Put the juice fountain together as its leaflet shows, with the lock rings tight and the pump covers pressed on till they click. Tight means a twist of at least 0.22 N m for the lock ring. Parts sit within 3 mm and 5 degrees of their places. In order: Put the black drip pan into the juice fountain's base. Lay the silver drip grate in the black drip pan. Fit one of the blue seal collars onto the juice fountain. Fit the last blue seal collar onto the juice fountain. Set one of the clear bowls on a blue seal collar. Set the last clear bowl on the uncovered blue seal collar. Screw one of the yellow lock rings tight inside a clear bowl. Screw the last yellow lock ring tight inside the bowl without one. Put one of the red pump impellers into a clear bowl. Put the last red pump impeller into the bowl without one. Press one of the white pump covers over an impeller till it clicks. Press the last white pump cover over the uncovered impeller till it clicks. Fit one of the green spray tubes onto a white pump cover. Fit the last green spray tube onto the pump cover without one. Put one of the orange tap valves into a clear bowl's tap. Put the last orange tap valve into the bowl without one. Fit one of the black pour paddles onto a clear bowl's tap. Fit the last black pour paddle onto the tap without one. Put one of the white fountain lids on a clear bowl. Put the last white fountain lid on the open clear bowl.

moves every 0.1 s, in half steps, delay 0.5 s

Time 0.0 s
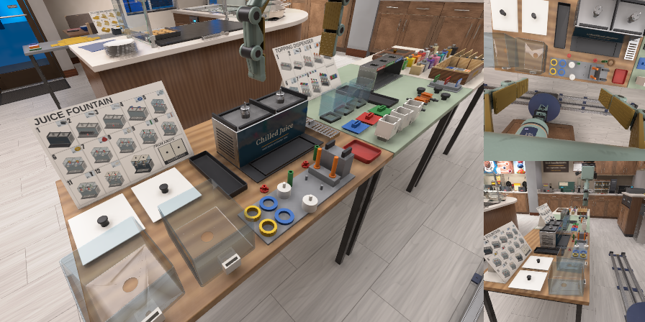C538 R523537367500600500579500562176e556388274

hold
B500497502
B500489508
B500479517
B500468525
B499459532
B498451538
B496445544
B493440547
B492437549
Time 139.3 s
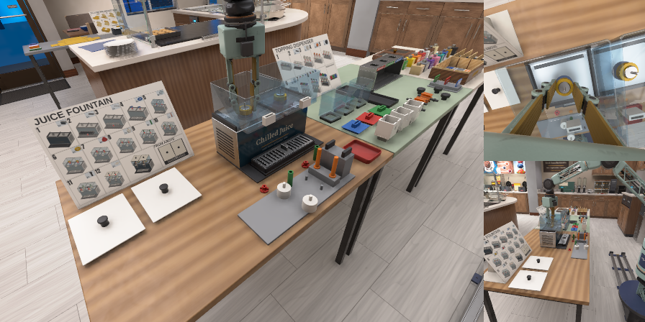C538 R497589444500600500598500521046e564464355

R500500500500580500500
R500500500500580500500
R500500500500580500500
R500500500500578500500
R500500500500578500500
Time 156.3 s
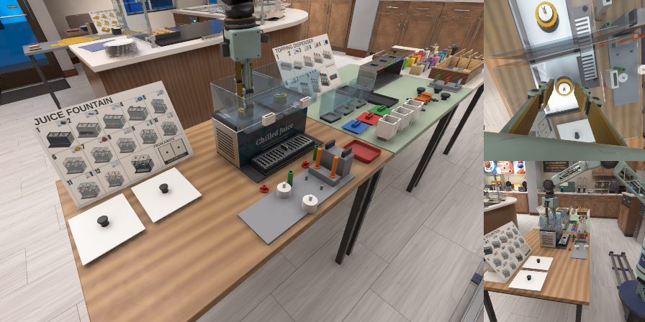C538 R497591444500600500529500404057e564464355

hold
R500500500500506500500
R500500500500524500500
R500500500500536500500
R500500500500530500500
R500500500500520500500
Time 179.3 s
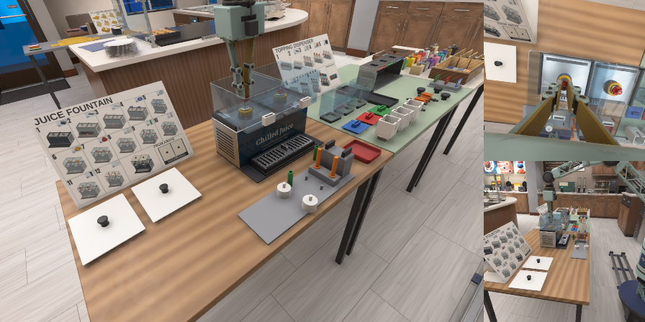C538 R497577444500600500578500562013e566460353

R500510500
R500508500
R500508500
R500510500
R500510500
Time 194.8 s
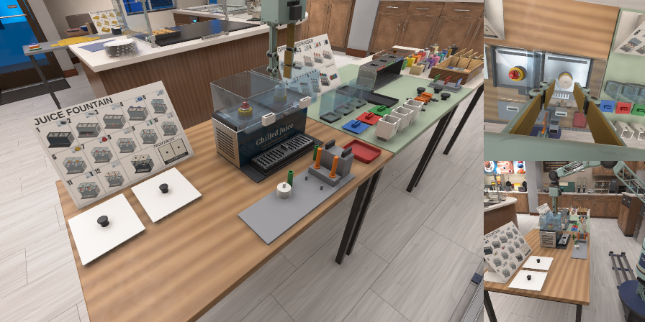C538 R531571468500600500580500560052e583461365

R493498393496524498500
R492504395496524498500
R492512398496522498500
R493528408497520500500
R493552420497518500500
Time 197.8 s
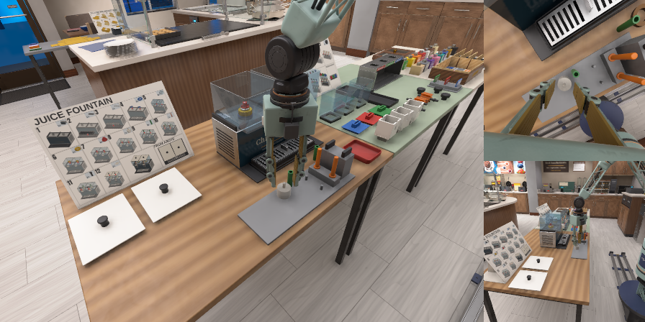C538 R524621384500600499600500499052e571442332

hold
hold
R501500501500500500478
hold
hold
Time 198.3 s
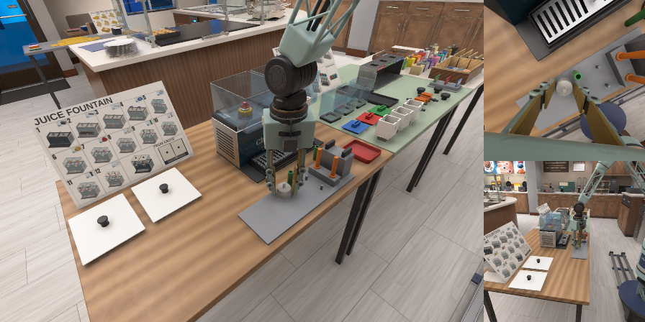C538 R524630384500600500600500498052e567446336

hold
hold
hold
hold
hold
R500492500
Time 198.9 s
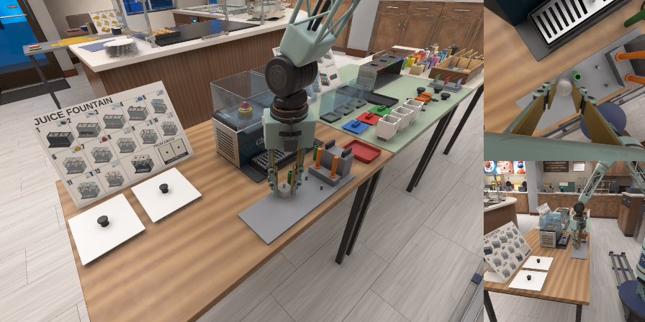C538 R524630384500600500600500498040e567446336

R500482500
R500468500
R500458500
R500450500
R499444501
R495440507499496499500
R492432515499494499500
R489424526497492500500
R485416535497488500500
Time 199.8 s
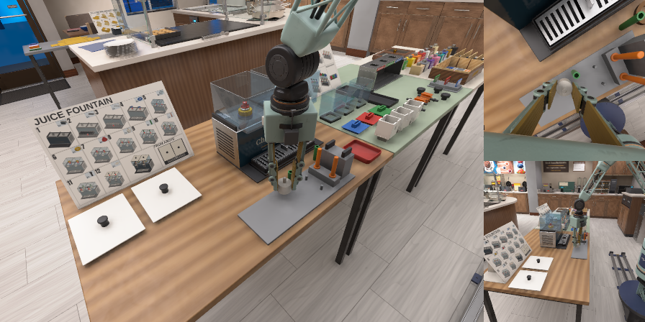C538 R524625384500600501600500498040e570443333

R482412540499488499500
R480410544501488499500
R480408544500486500500
R482410543500486500500
R480412544500486500500
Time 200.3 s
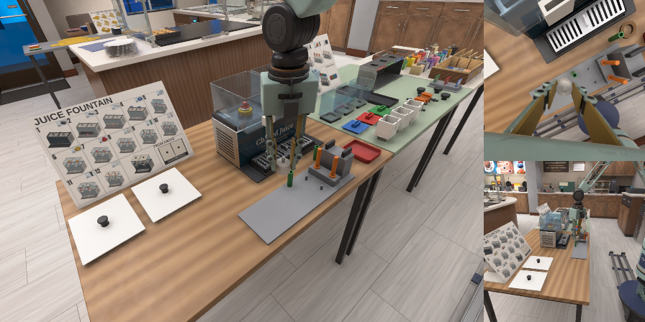C538 R523605388500600500600500502040e577435326

R480412544500486500500
R479414546500486500500
R476420551501484499500
R472440562501480499500
R466464573500478500500
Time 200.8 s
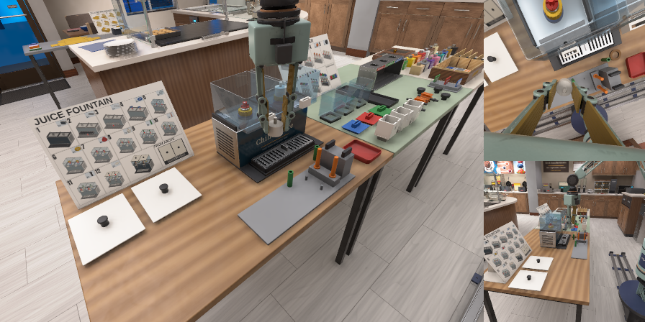C538 R518580399500600500599500515040e582432323

R463496581500474500500
R461520586501474501500
R463544584503476503500
R466558576504476502500
R469568568504478502500
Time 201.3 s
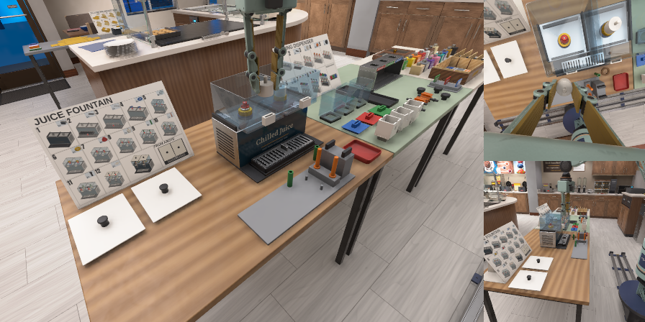C538 R512557412500600500595500531040e582433326

R473570559504482502500
R481562541505486503500
R489550523505492503500
R497534511
R498522504
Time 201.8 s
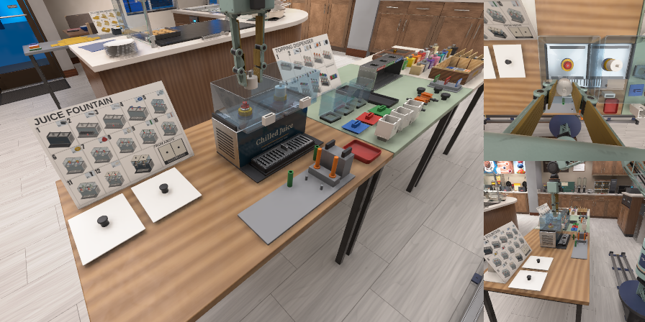C538 R502563434501600498585500552040e571450344

R500510500
hold
hold
hold
R500502500
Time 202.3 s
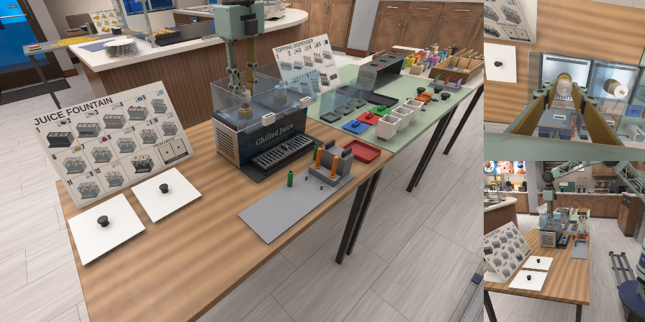C538 R497577444500600500579500561040e566461353

R500506500
R500510500
R500512500
R500512500
R500510500
R500510500
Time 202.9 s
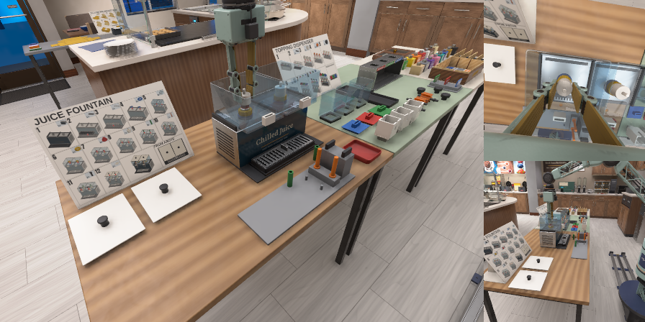C538 R497579444500600501579500561040e566461353

R500510500
R500510500
R500510500
R500512500
R500512500
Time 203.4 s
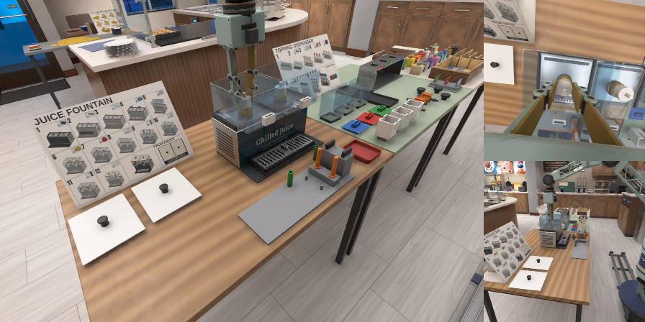C538 R497582444500600500579500561040e565461353

R500500500
hold
hold
hold
hold
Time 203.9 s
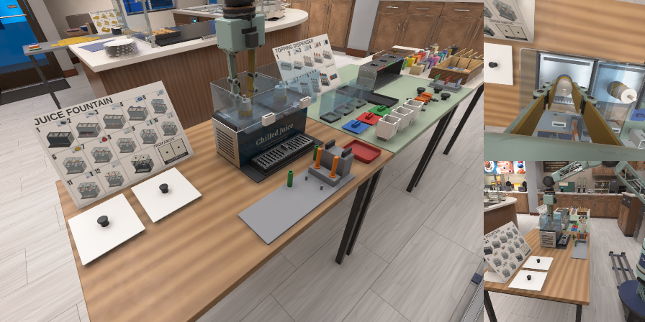C538 R497584444500600500579500561040e565462354

hold
R500506500
R500514500
R500520500
R500524500
R500524500
R500522500
R500514500
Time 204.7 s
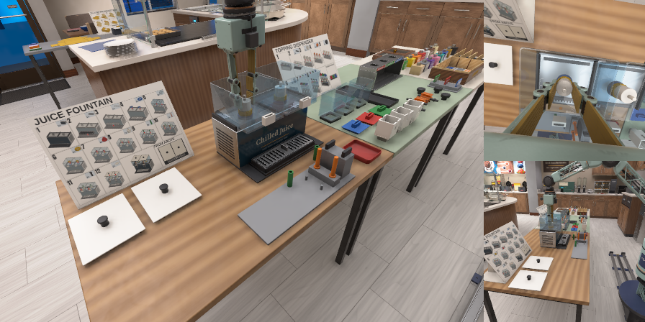C538 R497584444500600501579500561040e565462354

R500504500
R500498500
R500492500
hold
hold
R500500500
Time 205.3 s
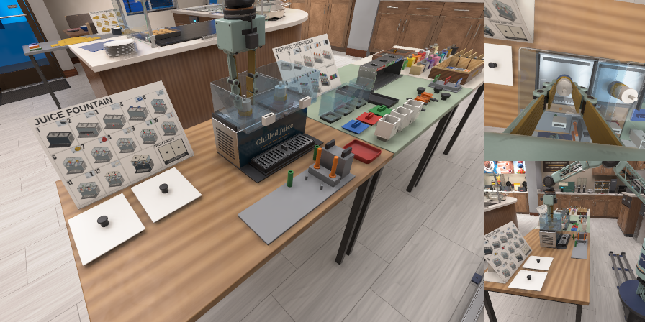C538 R497585444500600501579500561040e565462354

hold
hold
hold
R500500500500500500511
hold
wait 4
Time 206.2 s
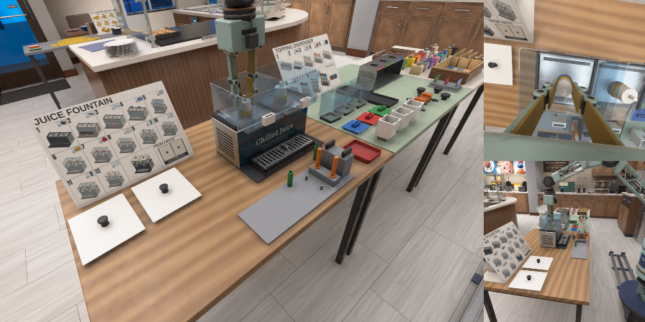C538 R497585444500600501579500561040e565462354

R500486500
R500470500
R501454499
R503446497
R511438485
R520440469497498500478
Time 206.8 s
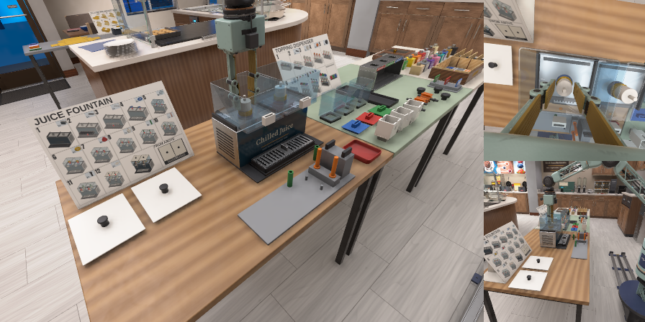C538 R497585444500600501579500561052e565462354

R534442448
R545448433
R551454419
R554470417499500499500
R553496421
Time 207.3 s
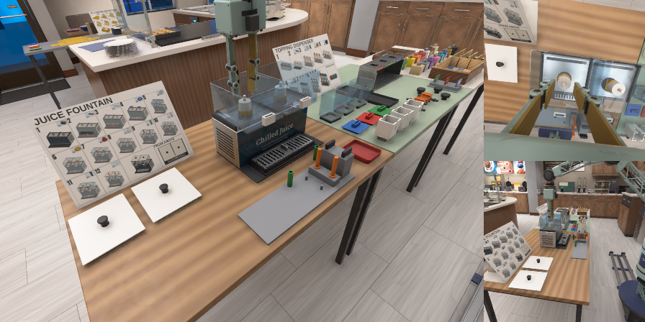C538 R498572442500600501579500561052e568457350

R547524429
R539560441
R531580451
R526594458
R526596458
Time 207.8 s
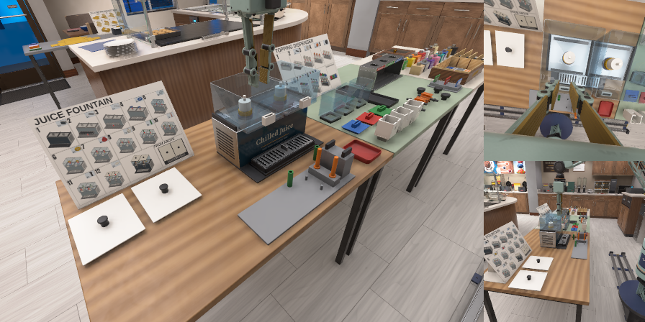C538 R511560424499600501579500562030e580438333

R528594459
R528594459
R526594460
R525592462
R520584469
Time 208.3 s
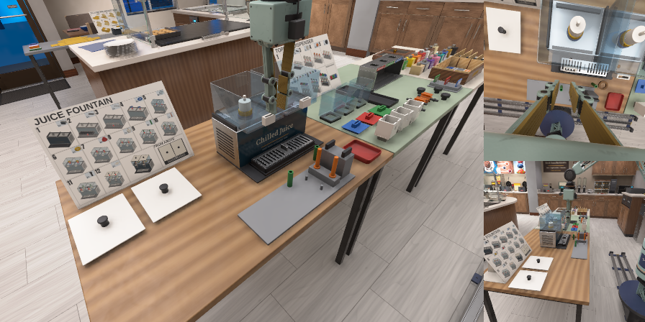C538 R521576408499600501579500562030e584432326

R513572478
R506550489
R504530496
R501512499
hold
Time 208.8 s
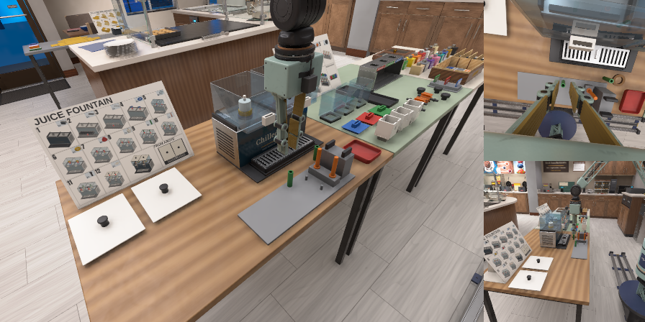C538 R528603397500600500579500562030e581436330

hold
hold
hold
R501504501
R501510501500498500500
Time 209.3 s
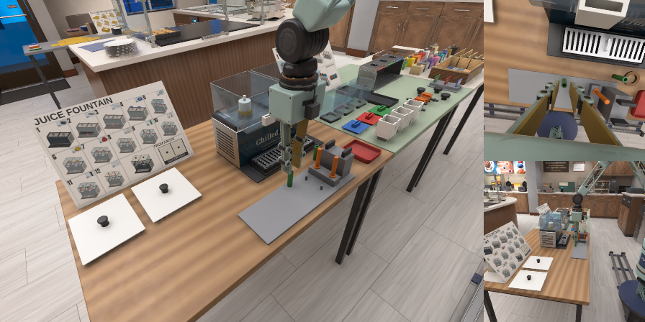C538 R530615394500600500579500562030e577440334

R500512500
R500510500
R500510500
R500512500
R500512500
R500510500
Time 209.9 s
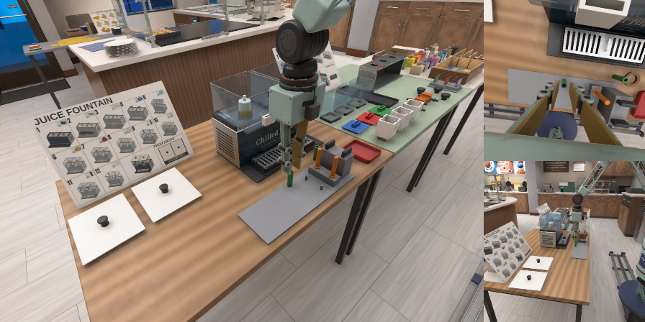C538 R530616394500600500578500562030e577440335

R500510500
R500510500
R500510500
R500510500
R500510500
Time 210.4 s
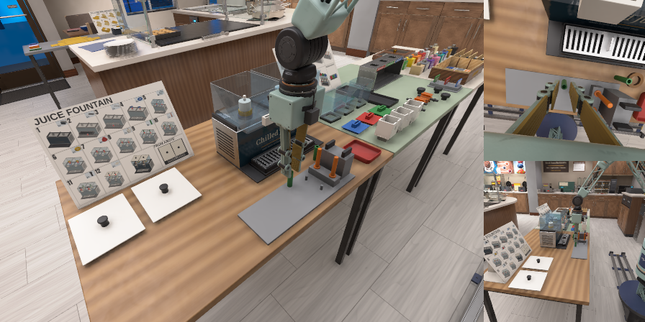C538 R530619394500600500578500562030e576442336

R500510500
R500510500
R500510500
hold
hold
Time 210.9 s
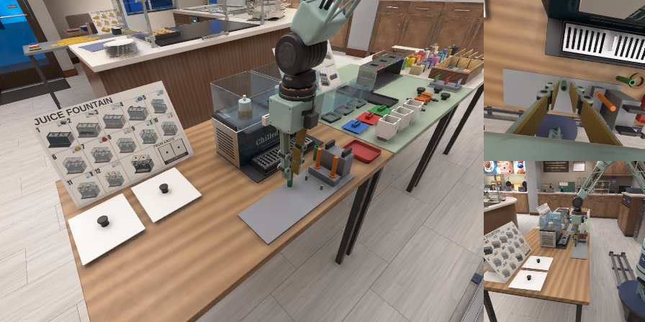C538 R530622394500600500578500562030e575444338

R500500500500500500478
hold
hold
hold
hold
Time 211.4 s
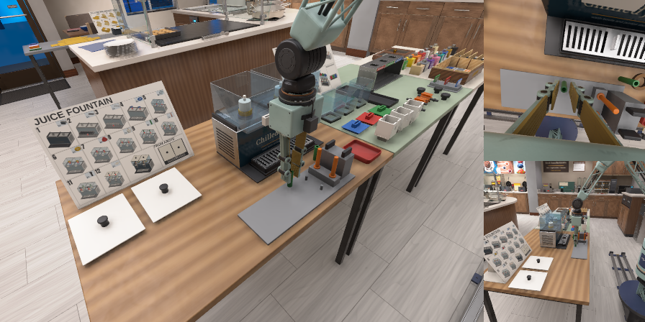C538 R530625394500600500578500562030e574445339

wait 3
R500492500
R500480500
R500464500
R499452501
R500442506499500499500
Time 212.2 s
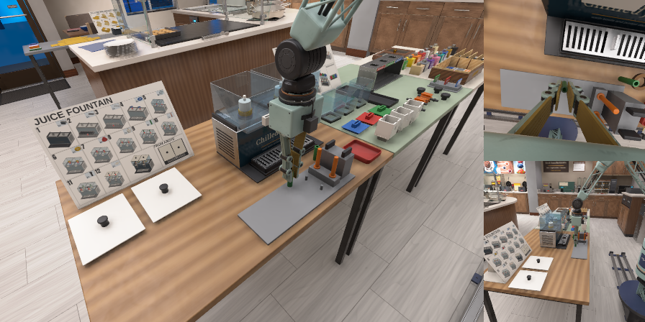C538 R530625394500600500578500562016e574445339

R501436513
R501424528
R499414541
R500410551
R500410554
